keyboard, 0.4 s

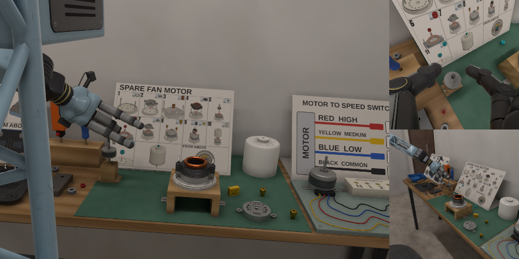R -240 327 954, 46 64 62, 81 -1 -59, 41, tips 0 -34 176, 30 125 157, 0 31 178, -30 125 156. Base. Camera 1285, 2 32 95, 100 -6 0

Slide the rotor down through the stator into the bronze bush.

> a1 f5 s1 e1 x1 middle 0 -2 0
